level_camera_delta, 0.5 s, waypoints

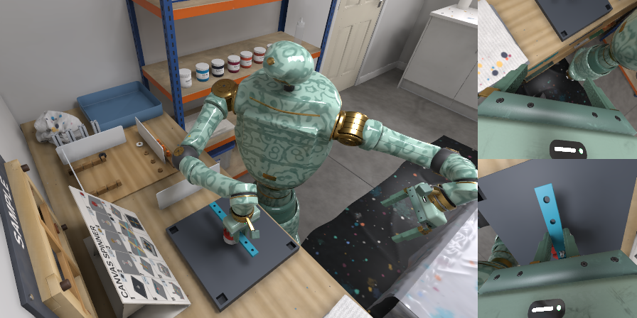R 42 832 515, 1 100 0, -80 1 -60, 23. L 464 660 472, -56 83 8, 13 -1 99, 110. Base. Camera 934, 3 68 73, 100 -4 0

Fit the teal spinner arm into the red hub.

R500511499500500500493 L500500500 B500500500
